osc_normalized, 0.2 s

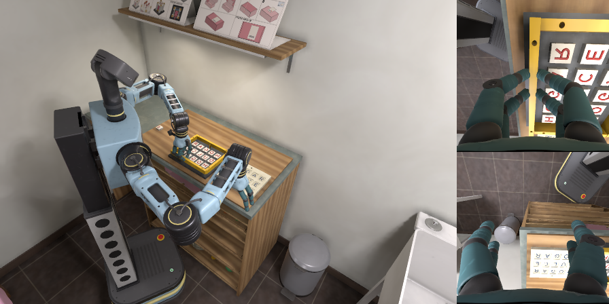R 392 -344 163, 0 0 -100, -50 86 0, 112, tips 19 -66 131, 19 66 131, -19 66 131, -19 -66 131. L 318 87 59, -2 -2 -100, 89 46 -3, 6, tips 18 11 130, 19 -10 130, -19 -11 130, -19 11 131. Base. Camera 26 -937 967, 37 68 -64, 90 -44 5

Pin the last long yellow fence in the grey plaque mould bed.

[0.000, 0.000, 0.000, 0.000, 0.000, 0.000, -1.00, 0.000, 0.000, 0.000, 0.000, 0.000, 0.000, 0.000, 0.000, 0.000, 0.000, 0.000, 0.000, 0.001, 0.000, -0.028, 0.000, 0.000, 0.000, 1.00, 0.000, 0.000, 0.000, 0.000, 0.000, 0.000, 0.000, 0.000, 0.000, 0.000, 0.000, 0.000, 0.000, 0.000, 0.000]
